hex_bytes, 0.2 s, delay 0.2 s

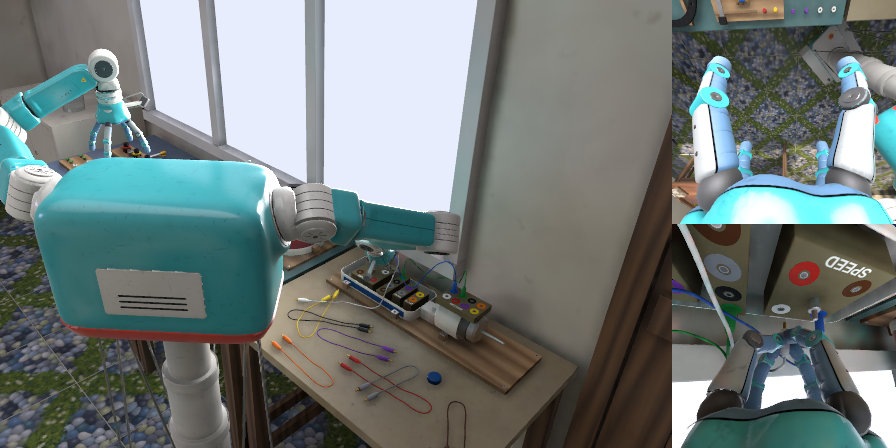R 163 947 1412, 27 77 58, -38 -47 79, 3, tips 0 -2 120, 6 0 121, 0 14 121, -12 0 120. L -557 572 1367, 0 100 1, 100 0 -5, 126, tips 0 73 123, 73 0 123, 0 -73 123, -73 0 123. Base. Camera 1046, 1 50 87, 100 -2 0

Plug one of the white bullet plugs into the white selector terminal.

800800800800800800FFF800800800800800800800800800800800800800800800800800800000800800800800800800800800800800800800800800800
